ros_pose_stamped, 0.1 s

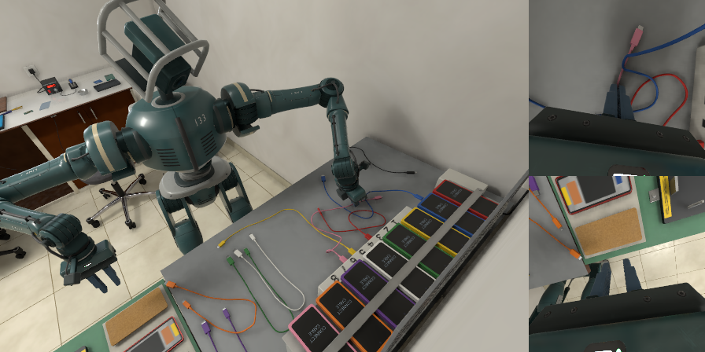R 333 -329 118, 17 4 -99, 14 -99 -1, 23. L 377 479 15, 2 34 -94, 100 -6 0, 2. Base. Camera 851 -43 766, -70 27 -66, 44 89 -10
right_pose: {position: {x: 0.3326, y: -0.3288, z: 0.1183}, orientation: {x: -0.994, y: -0.068, z: -0.085, w: 0.012}}
right_gripper: {position: 0.0232}
left_pose: {position: {x: 0.3773, y: 0.4792, z: 0.0154}, orientation: {x: -0.717, y: -0.675, z: -0.127, w: 0.120}}
left_gripper: {position: 0.0021}
base: {forward: 0.0000, left: 0.0000, turn_left: 0.000}

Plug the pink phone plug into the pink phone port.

right_pose: {position: {x: 0.3322, y: -0.3288, z: 0.1187}, orientation: {x: -0.994, y: -0.068, z: -0.085, w: 0.012}}
left_pose: {position: {x: 0.3529, y: 0.4794, z: 0.0219}, orientation: {x: -0.769, y: -0.614, z: -0.137, w: 0.110}}
left_gripper: {position: 0.0002}
base: {forward: -0.0001, left: 0.0000, turn_left: 0.000}
